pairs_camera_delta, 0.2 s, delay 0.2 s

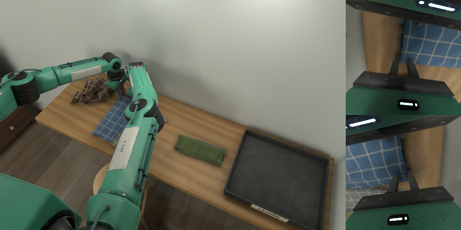R -173 -68 1187, -8 60 79, 44 -70 57, 26. L -263 -102 1212, 5 65 76, -44 70 -56, 23. Base. Camera 927, 0 -60 -80

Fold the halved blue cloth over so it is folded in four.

R: position x=-1 y=+5 z=+1 rotation rx=+0.2 ry=+0.1 rz=+0.0 grip=-15 | L: position x=-1 y=+4 z=+0 rotation rx=-0.1 ry=+0.0 rz=+0.0 grip=-12 | base forward=+0 left=+0 turn_left=+0.0
